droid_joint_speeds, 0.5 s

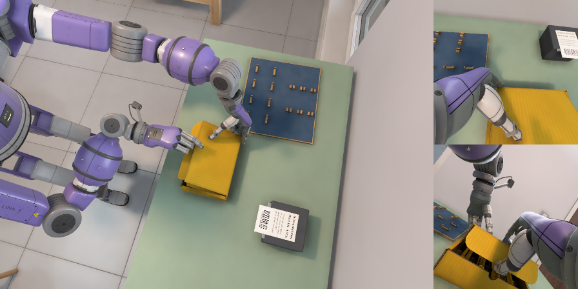R joints 58 13 -62 107 -39 -80 69, 559 21 115, 66 -5 -75, 75 -7 66, 41, tips 15 7 124, 15 82 125, 6 44 75, -10 40 66. L joints 93 13 -46 41 62 -76 45, 662 71 81, -36 -57 -74, -82 -19 54, 72, tips 15 12 123, 16 -105 124, 6 -44 74, -10 -40 66. Torso joints 419. Base. Camera 698 -223 912, -8 31 -95, 99 17 -3

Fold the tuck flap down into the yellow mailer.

[0.07, -0.03, 0.06, -0.14, 0.06, 0.11, 0.00, 0.75, -0.001, 0.007, -0.002, 0.000, 0.000, 0.000, 0.000, 0.000, 0.000, 0.000, 0.000, 0.000, 0.00, 0.00, 0.00, 0.01, 0.00, 0.00, 0.00, 0.25, 0.000, 0.000, 0.000, 0.000, 0.002, 0.000, 0.000, 0.000, 0.000, 0.000, 0.000, 0.000, 0.000, 0.000, 0.000, 0.000]
